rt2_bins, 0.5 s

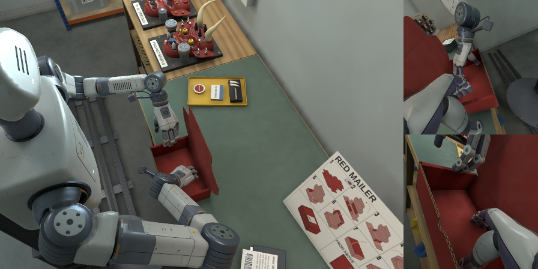R 370 7 23, 0 0 -100, 82 57 0, 89, tips 15 -6 125, 21 99 125, 4 99 125, -13 100 122, -28 99 105. L 361 184 102, -20 -6 -98, -17 98 -3, 65, tips 15 -7 124, 21 -86 125, 4 -87 125, -12 -87 122, -27 -87 110. Camera 254 -497 1181, 20 50 -84, 93 -37 0

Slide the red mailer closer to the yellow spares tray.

0 133 159 126 129 128 64 16 128 128 128 128 128 128 128 128 128 128 128 128 128 128 128 141 217 132 139 98 176 84 128 128 128 128 128 128 128 128 128 128 128 128 128 128 128
